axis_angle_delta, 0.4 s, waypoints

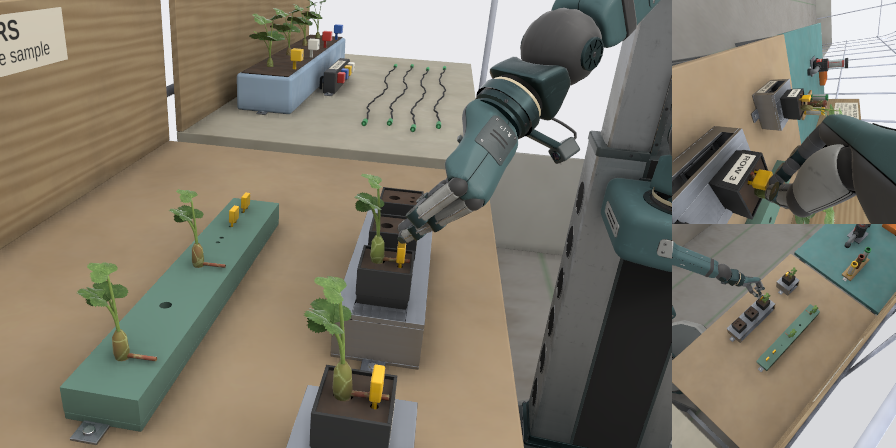R 483 -387 948, -1 -65 -76, 100 2 -3, 0, tips 15 39 124, 17 50 125, 6 44 68. Base. Camera 1035 -335 1199, -89 -21 -41, -25 97 5

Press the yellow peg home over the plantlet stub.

position: -0.1 0.5 0.5; rotation: 0.48 0.69 0.54 0.4; gripper: 0.1; thumb: 0.0 -0.7 0.0; index: -0.1 1.0 0.1; middle: 0.0 0.0 0.4
base: 0.0 0.0 0.0
